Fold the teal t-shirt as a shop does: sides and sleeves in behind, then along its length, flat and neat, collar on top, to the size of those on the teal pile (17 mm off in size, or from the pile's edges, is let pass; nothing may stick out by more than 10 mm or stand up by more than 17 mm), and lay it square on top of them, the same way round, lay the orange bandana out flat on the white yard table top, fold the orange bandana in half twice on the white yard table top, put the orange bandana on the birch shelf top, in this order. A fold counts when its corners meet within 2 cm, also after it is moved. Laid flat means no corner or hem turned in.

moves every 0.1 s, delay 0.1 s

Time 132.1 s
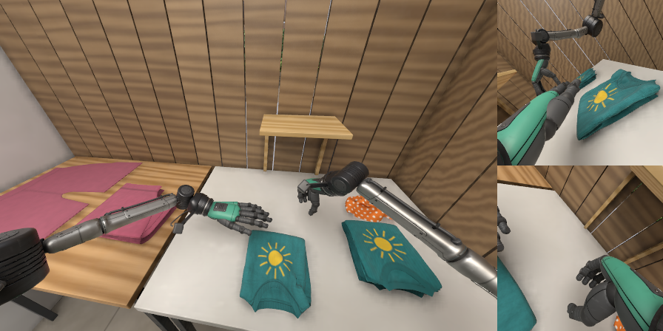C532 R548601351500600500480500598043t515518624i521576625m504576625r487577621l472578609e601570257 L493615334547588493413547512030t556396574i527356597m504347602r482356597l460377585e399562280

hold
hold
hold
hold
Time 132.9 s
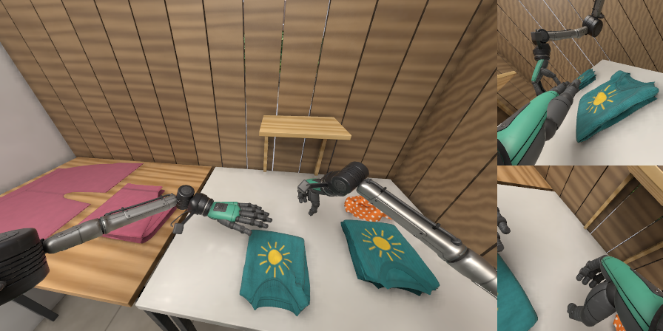C532 R548600352500600500480500598043t515518624i521576625m504576625r487577621l472578609e601570260 L492614335547588494413547512030t555396575i527356597m504347602r482356597l460377585e399562282

R495500500499501500500t500501500i500498500m500499500r500498500l500498500 L497501501
R490501498498502500500t500502500r500496500l500496500 L494501502
R483502496497504500500t501513498i500493499m500497499 L490502504
R479503494496506500500t500500501i500499500m500499500 L488503505
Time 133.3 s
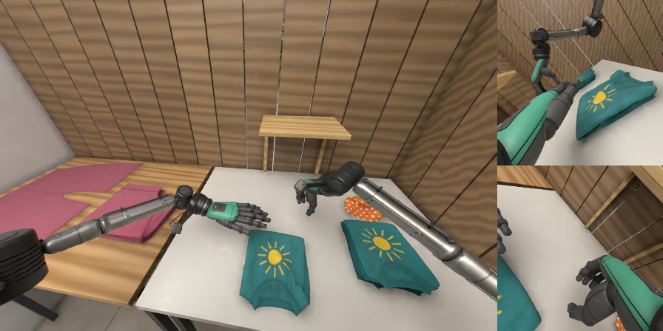C532 R546601351500600498481502598041t515519624i521575625m504575625r487574621l472576609e600570260 L491614335547588493413547512030t555396575i527356597m504347602r482356597l460377585e398562281

R475505493496507499500t500510498i500494499m500496499 L485504506
R474507493495507499500t499496501i500501501m500499501 L483505507
R474509492494508500500t500504500i500498500m500499500 L482505508
R475511492494508500500t500495501i500502500 L483505507
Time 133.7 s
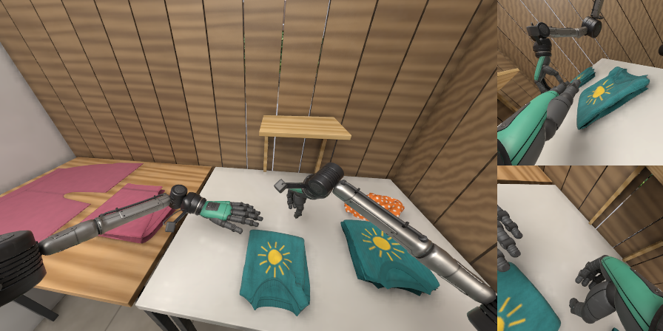C532 R536603348500600492491508599032t515525624i521571625m504573625r487573621l472575609e594572264 L485616338547588494413547512030t555396575i527356597m504347602r482356597l460377585e398562281

R478512491495508500500i500501500 L483504507
R480514490495508500500 L483505507
R482516490494508500500 L483505507
R483517490494507500500 L483505507
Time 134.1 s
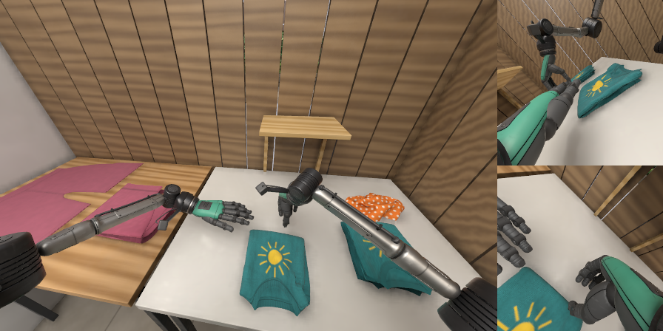C532 R527608344498599484503516599035t515522624i521572625m504573625r487573621l472575609e587575267 L478618341547588494413547512030t555396575i527356597m504347602r482356597l460377585e398563280

R486518490495507499500 L484504507e501497503
R488518491495506499500 L486504506500501501500
R492515493496505500500 L489502504
R495511495498504500500 L493502502
